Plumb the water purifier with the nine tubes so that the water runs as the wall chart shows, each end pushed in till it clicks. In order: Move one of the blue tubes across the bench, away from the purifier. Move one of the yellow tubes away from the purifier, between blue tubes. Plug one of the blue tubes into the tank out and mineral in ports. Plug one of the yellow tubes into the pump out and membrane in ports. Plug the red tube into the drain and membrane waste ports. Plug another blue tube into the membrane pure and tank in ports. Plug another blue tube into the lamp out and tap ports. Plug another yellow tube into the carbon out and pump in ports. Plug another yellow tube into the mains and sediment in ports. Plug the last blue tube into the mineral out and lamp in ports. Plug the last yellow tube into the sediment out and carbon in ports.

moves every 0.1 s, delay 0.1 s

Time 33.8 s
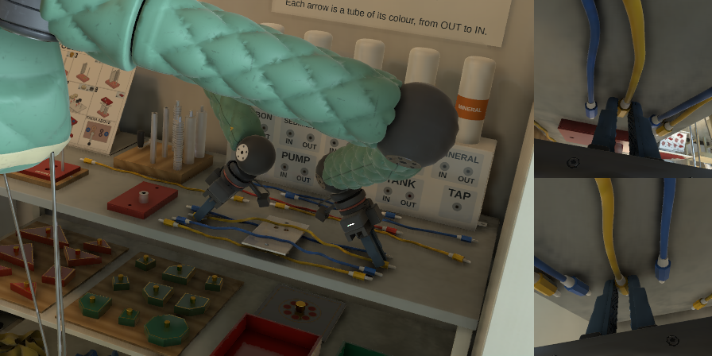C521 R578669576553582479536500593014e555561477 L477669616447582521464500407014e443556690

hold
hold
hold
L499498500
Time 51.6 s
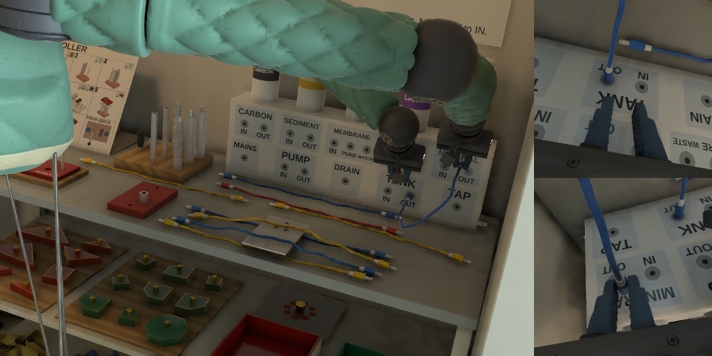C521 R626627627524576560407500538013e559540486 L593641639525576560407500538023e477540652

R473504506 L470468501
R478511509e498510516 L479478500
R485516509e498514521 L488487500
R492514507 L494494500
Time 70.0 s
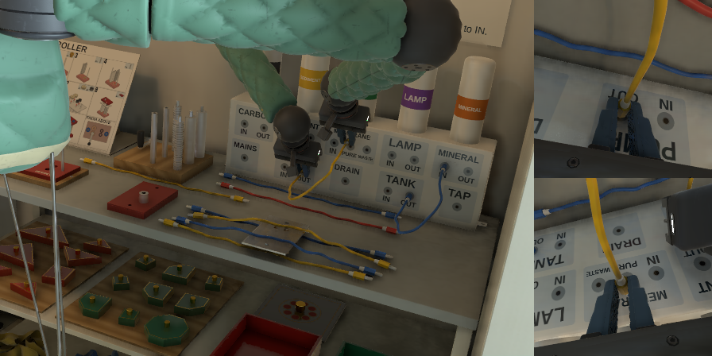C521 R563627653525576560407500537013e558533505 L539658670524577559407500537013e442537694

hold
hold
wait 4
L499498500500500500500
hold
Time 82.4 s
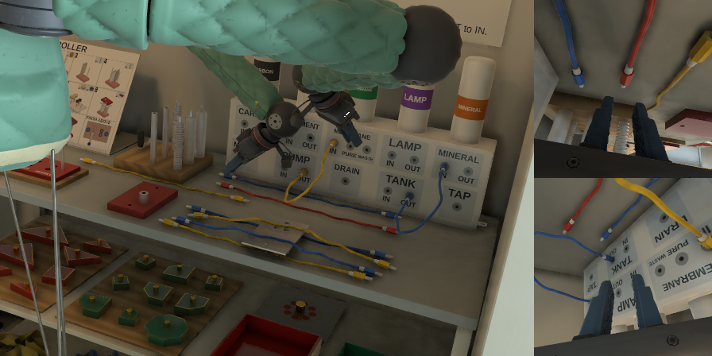C521 R564622635557576531452500588023e558538501 L490659665442577528457500410023e425553703

L499522499500499500500
L499518500
L499512499
hold
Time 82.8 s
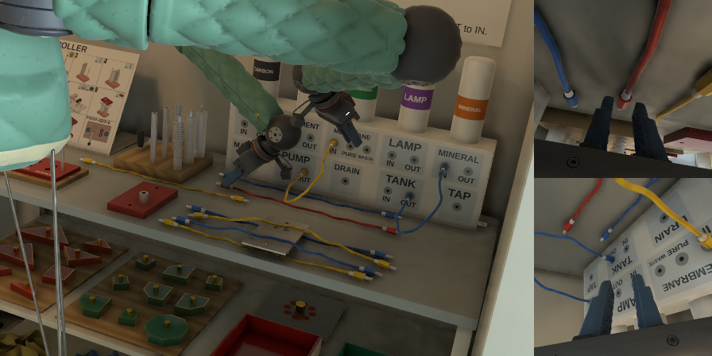C521 R564622635557576531452500588023e558538501 L490668666441576526459499409023e426558701

L499500499
L499498499500500500477
hold
hold
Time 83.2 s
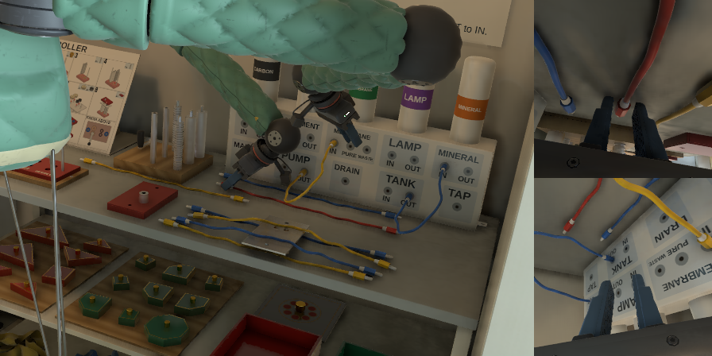C521 R564622635557576531452500588023e558538501 L490669666441576526459499409023e426559701

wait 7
L499498500
hold
hold
hold
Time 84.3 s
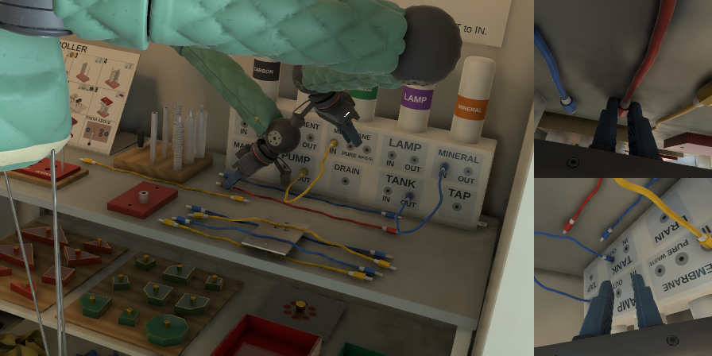C521 R564622635557576531452500588023e558538501 L490669666441576526458499409013e426559701

L496494496501499499500
L491488493501498499500
L482481487500496500500
L473477481500494500500
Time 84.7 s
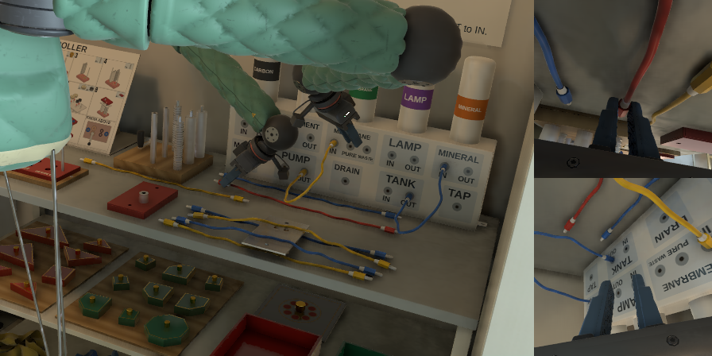C521 R564622635557576531452500588023e558538501 L488666664442577526460501408013e425558702

L466479477500493500500
R498498499500501500500 L463483476500493501500
R493500500500503500500 L460486476500494501500e483499508
R486503500500506500500 L459488479500494501500e482499508
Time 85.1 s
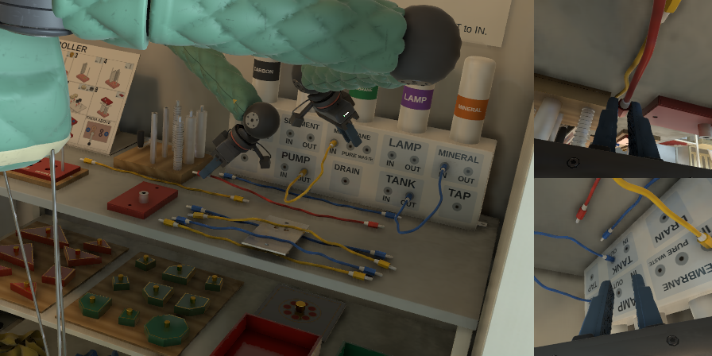C521 R564621635557576530453500588023e558538501 L473658655439577520469501405013e416556707

R475507500500510500500 L457491486e477498510
R465509501500514500500 L456494493500498500500
R458510501500517500500e490519537 L456497502500500500500
R454512501500518500500e487523541 L456499509
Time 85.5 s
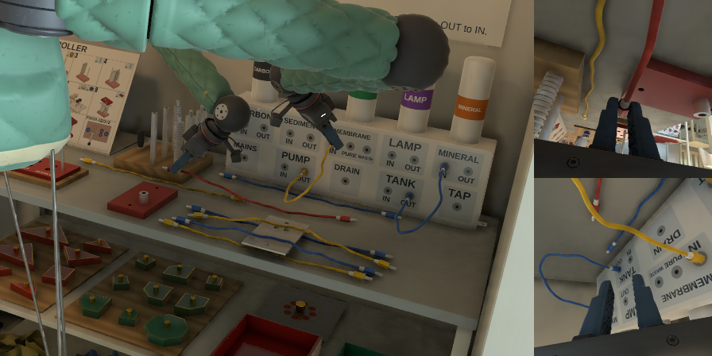C521 R552625636561577520469500595023e556543509 L455655651439577518473501404013e404554712

R452512501500519500500e485525542 L455500513500502501500
R452513500499519500500e483527541 L456500514500503501500
R453511500500519500500e481527540 L457500513500504500500
R454513499500519500500 L457500513500503500500
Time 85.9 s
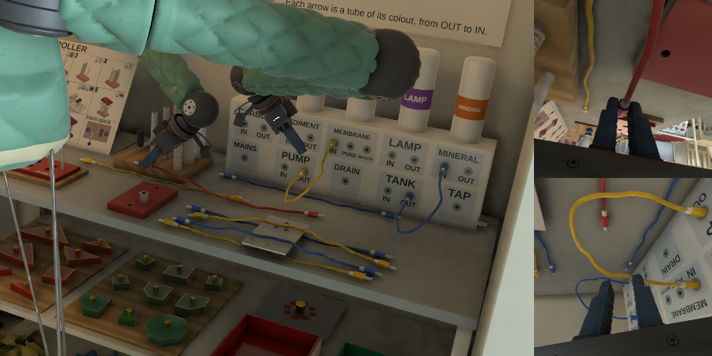C521 R531631637564577502496500600023e551552525 L436656657439577519470500405013e388552718

R458518499500517500500 L458500513500503500500
R462525499500515500500 L458501514500503500500
R473530499500510500500e480530522 L459500513500503500500
R485533499500506500500e484524515 L462500512501503501500
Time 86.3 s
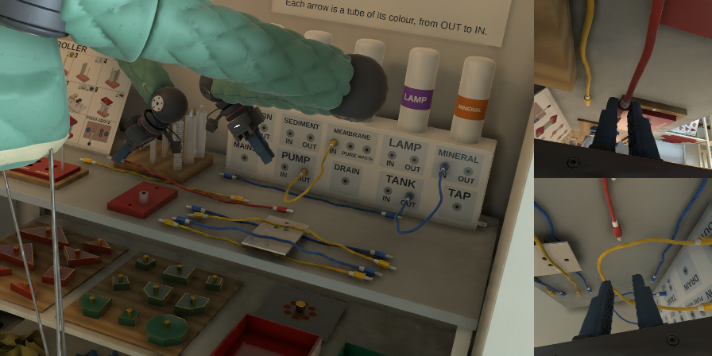C521 R514640638563577487520500598023e543565538 L418657664440577522465500406013e370549721

R493533498e488520509 L471500509
R498531498500501500500 L481500505500501500500
R501525498 L491498502500501500500
R500516499
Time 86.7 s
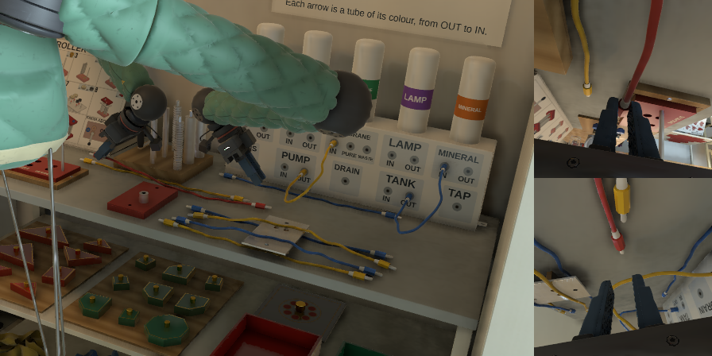C521 R512655638562577484524500597023e538574542 L406657668441577524463500407013e357547722

R499507499
R499501499
hold
hold
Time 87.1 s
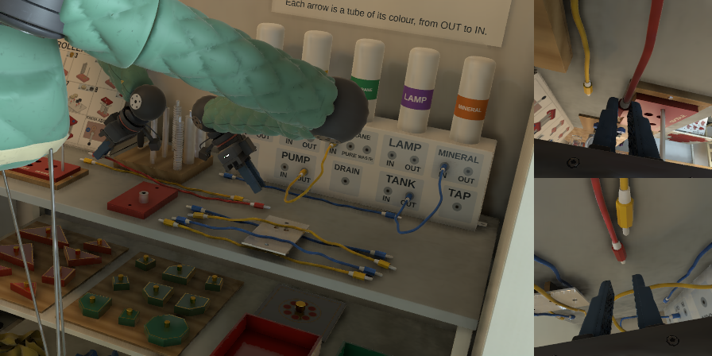C521 R512658638562577484524500597023e537577542 L406657668440577524463500407013e357547722

hold
L500499498
R500498498
hold
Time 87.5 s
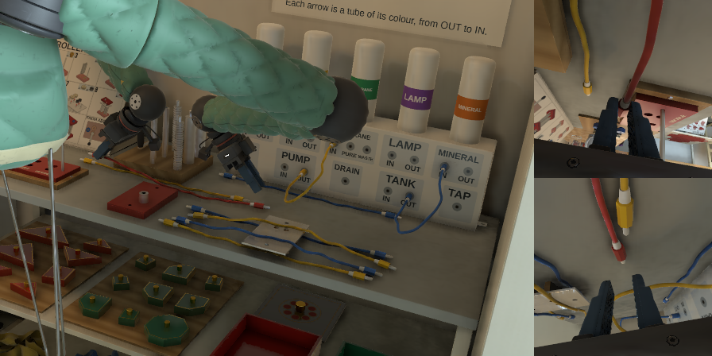C521 R511658638562577484524500597023e537577542 L406657668440577524463500407013e357547722

L500498498
hold
hold
R500499498 L500499499
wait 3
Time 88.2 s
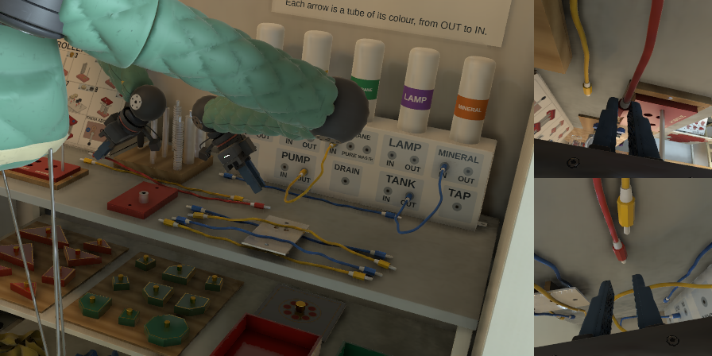C521 R512658638562577484524500597023e537577541 L406657668440577524463500407013e357547722

hold
hold
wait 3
R499504500
R499512500500499500500e494505507
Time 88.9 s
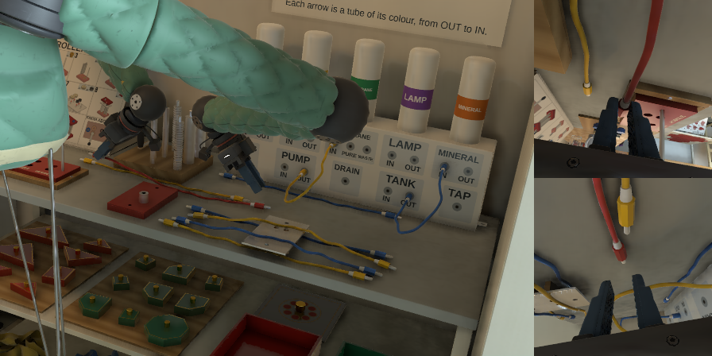C521 R512658638562577484524500597023e537577541 L406657668440577524463500407013e357547722

R499519500e493509506
R500522500e492511505
R499519499
R499511499
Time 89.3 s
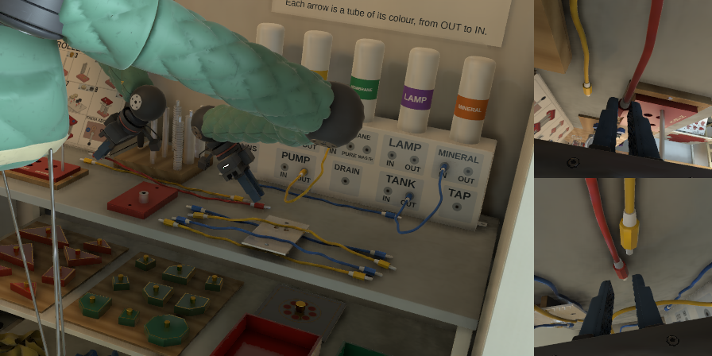C521 R512666638562577485523500597023e535580543 L406657668440577524463500407013e357547722

hold
R500500498
R500498498501500500478
hold
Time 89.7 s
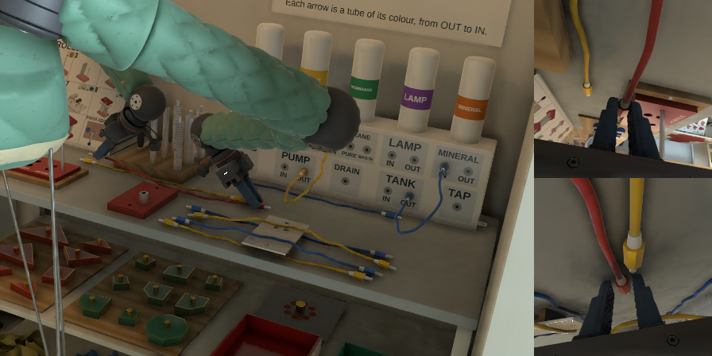C521 R512669638562577485523500597023e534582543 L406657668440577524463500407013e357547722

hold
hold
R499499499
hold
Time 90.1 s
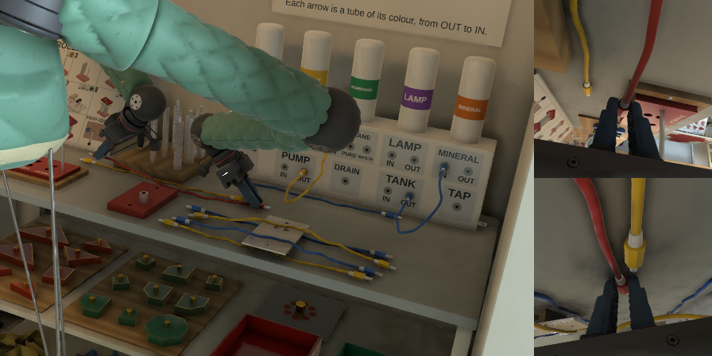C521 R512669638562577485523500597013e534582542 L406657668440577524463500407013e357547722

hold
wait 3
R500492499 L500492498
R500483499 L500483498
R500471499e504487503 L499471499e493486502
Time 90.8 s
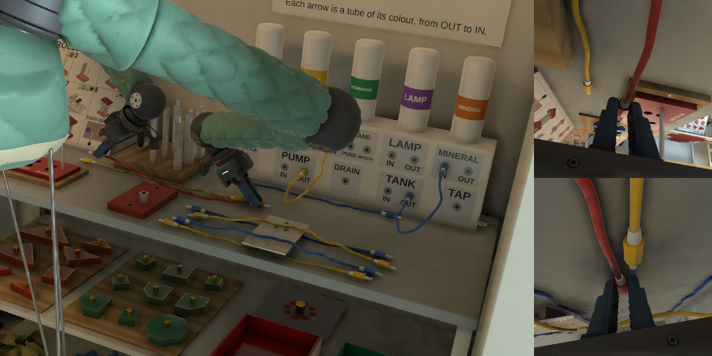C521 R511667638562577485523500597013e534582542 L407655668441577524463500407013e357547722

R499461499e507481504 L499461499e490481501
R499455499e507479503 L500455498e488482502
R500453498e507479502 L499453498e486483502
R500453498499500500500e507476504 L499453499e487482500
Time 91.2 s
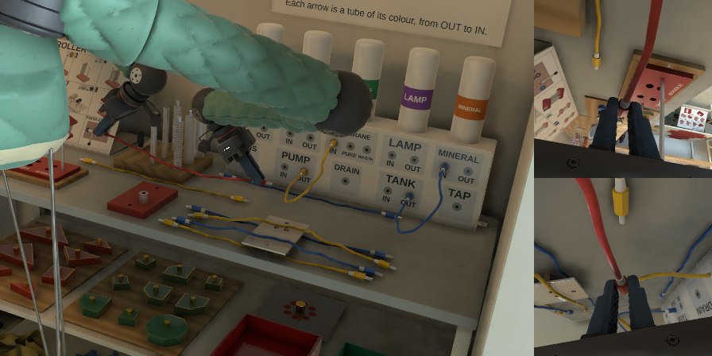C521 R511651639562577486523499597013e538574542 L407639668441577524463500407013e351540722

R502453499e509461509 L500453499e488483499
R506453499500498500500e509465504 L506454498500502501500e497484500
R513456499500495500500 L513459497500504502500e511485502
R527467497500490500500 L530471496499509504500
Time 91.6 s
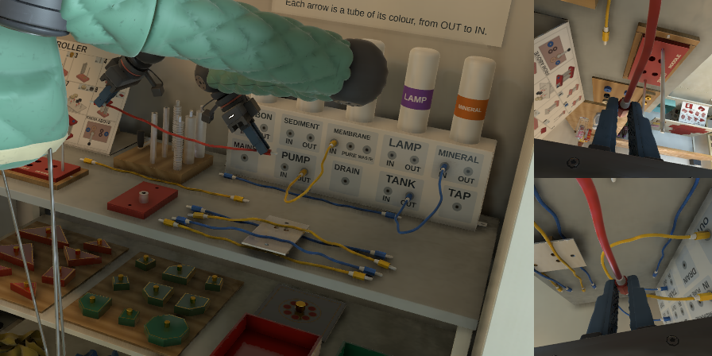C521 R513631638563577487521500598013e543560542 L408620668441577525461500408013e345532722

R540478496500486500500 L544486494498515505500e563487504
R543489495500485500500 L552497493498517505500e575482500
R542492496500485500500 L555501494498518504500e575486495
R538495497500485500500 L552503494498517504500e569489491
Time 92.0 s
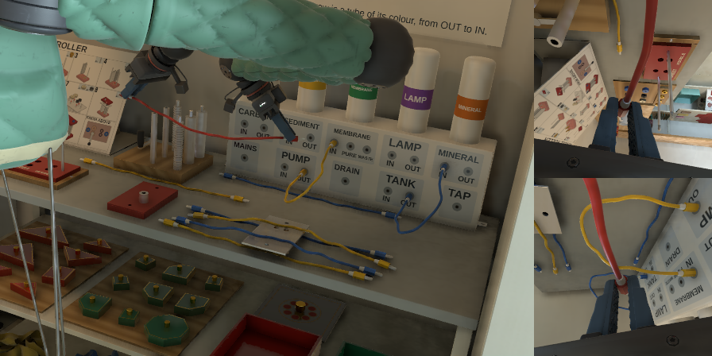C521 R529624637564577499501501600013e550548530 L427615666442574536442494418013e369526723

R539491498501484500500 L552502494498518504500e573480486
R538491497501483500500 L555503494498518504500e571485483
R537493496501484500500 L556503493498518504500e563496481
R537494497500484500500 L557503493498518504500
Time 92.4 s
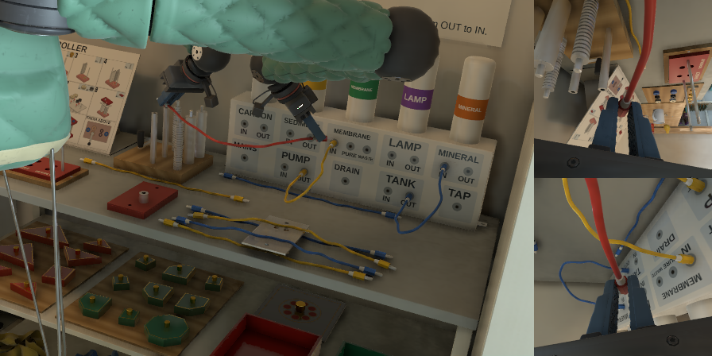C521 R546621636562577515477500597013e555541517 L450617663448571548424487436013e398519717

R536493498500484500500 L557502493498517504500
R533494498501485500500 L556503493498517504500
R532494498501485500500e504494478 L557503493498517504500
R530494497500485500500e503493482 L555503493498516504500
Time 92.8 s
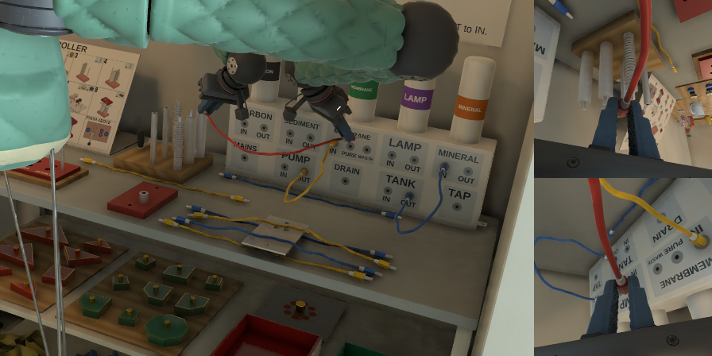C521 R562619635557577528456500590013e558537504 L475619660457569558411480458013e420518708

R530492498500485500500e503492481 L557502493498516504500
R527493498500486500500e502495484 L556502493498516504500e542501473
R526493498500486500500e501496487 L556502493498516503500e540500472
R526493499501486500500e501494488 L556502493498516503500
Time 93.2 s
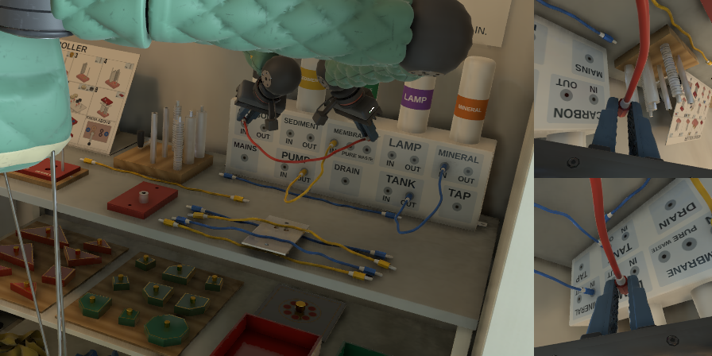C521 R575617634550577540437501578013e559533494 L500620657466568565406472480013e437518697

R524495498500486500500e501495491 L557504493498516503500
R522494499500486500500e501495495 L556503493498515503500
R521494500500486501500 L555503493498515503500
R522492500500486500500 L556501493498515503500
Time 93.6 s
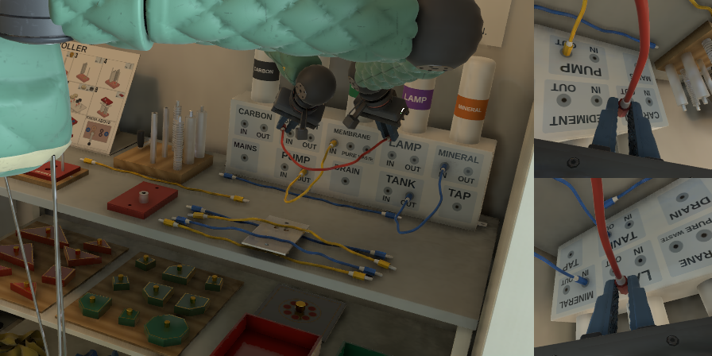C521 R586615634540577550422500563013e559529488 L525622653478568569406466503013e451519685

R521495499500486500500 L555504493498515503500
R520494500500487500500 L553504494498515503500e527519472
R518495501500488500500 L550507495499514503500e525522472
R514498504500490500500 L541515498499512502500e522525474
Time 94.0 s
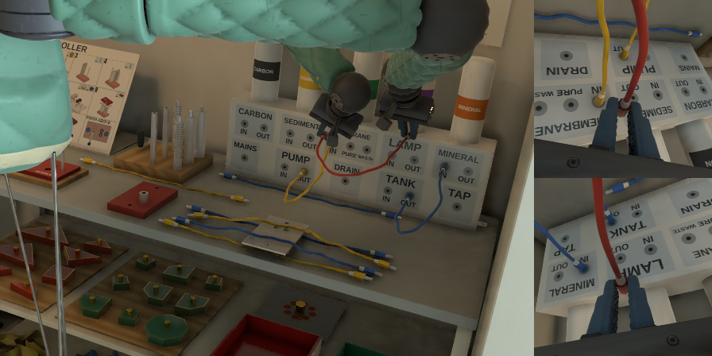C521 R596613633529577557411500546013e559525485 L550624649488569571411461524013e463521673

R510503505500493500500 L531524500499509501500e519529476
R506503507 L518527503499505500500
R503505507500499499500 L508528504499502500500
R500503505 L501527505
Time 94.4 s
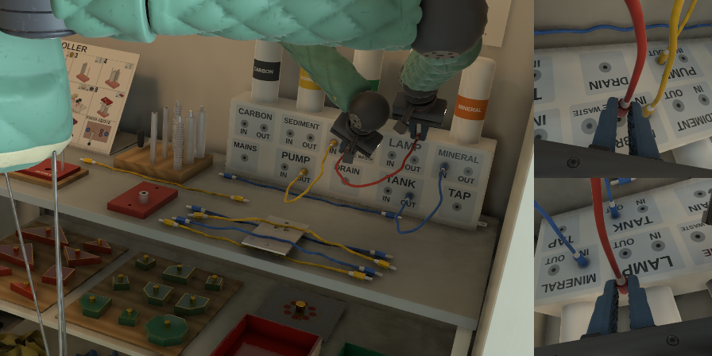C521 R601615636524577560407500538013e559524487 L562635649495570572415459533013e470529665

R498501503 L499526504
R498499501500500500500 L499525503
R499500501 L500525504
R499500501 L499527504
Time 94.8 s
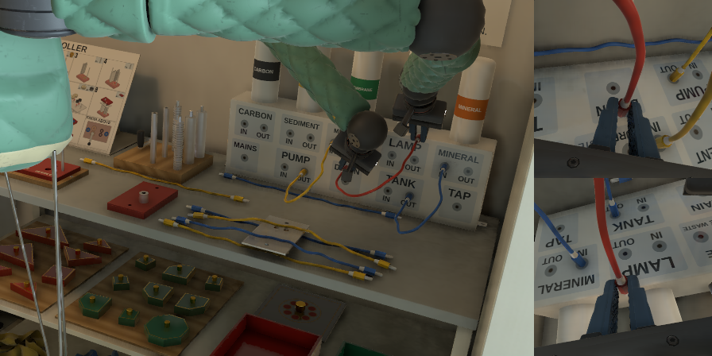C521 R601616637524577560407500537013e559525489 L563647651495570571415459534013e471537663

R498501502 L500524504
R498500502 L499521503
L499515502
R497498501 L499508501
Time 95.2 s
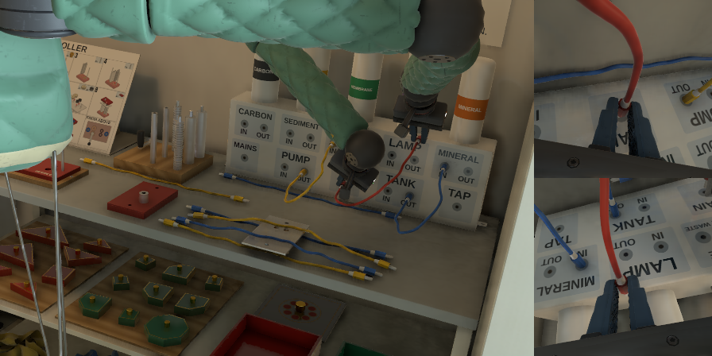C521 R602617638524577560407500537013e559526490 L564657652495570571415459533013e472545660

hold
hold
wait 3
L498499501
R496499501 L497499502
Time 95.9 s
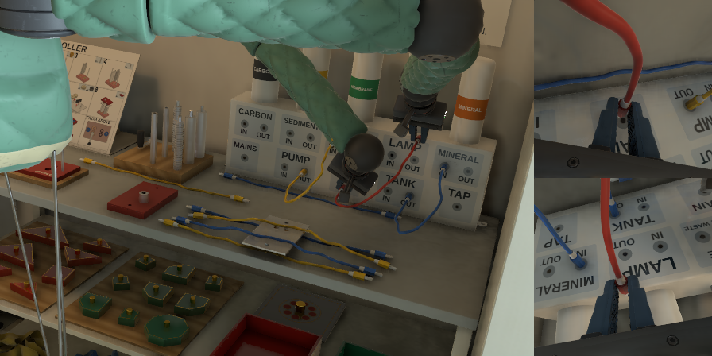C521 R602617638524577560407500537013e559526490 L564659652495570571415459534013e472547659

L497498502
hold
hold
hold
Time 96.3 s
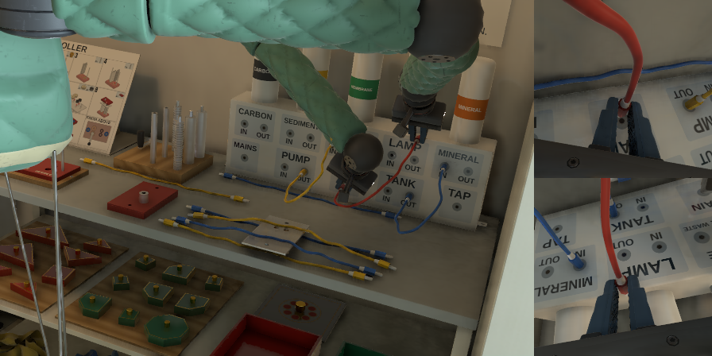C521 R601617638524577560407500537013e559526490 L563659653495570571415459534013e472547660

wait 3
R497498501 L497497502
L497495503
L497495504
L498496505
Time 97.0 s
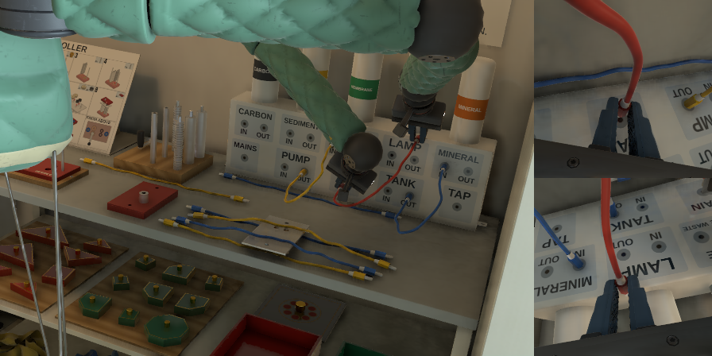C521 R601617638524577560407500537013e559526490 L563658654495570571415459534013e471546661

L499497506
L501498506
L501499507
L502499509
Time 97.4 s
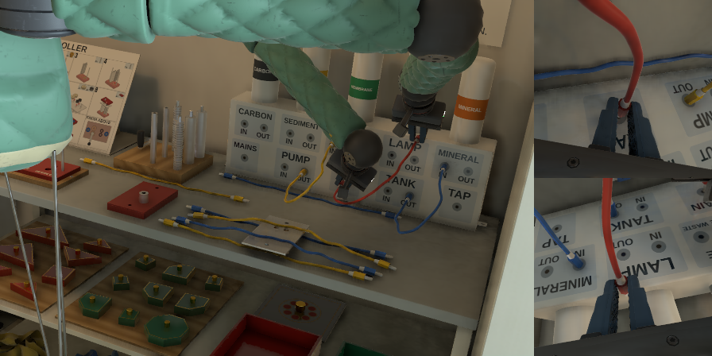C521 R601617638524577560407500537013e559526490 L563657656495570571415459534013e471546661

L502498511
L503498513
L503498512
L503499512501501499500
